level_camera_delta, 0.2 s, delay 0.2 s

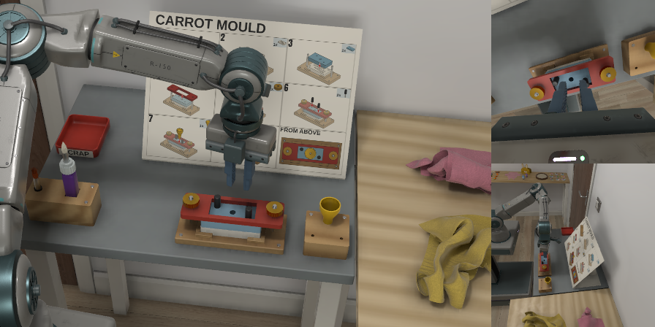R 16 861 908, -1 100 -1, 95 0 -32, 20. Base. Camera 982, 2 67 74, 100 -3 0

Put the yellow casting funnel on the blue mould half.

R597493491500486499530 B500500500
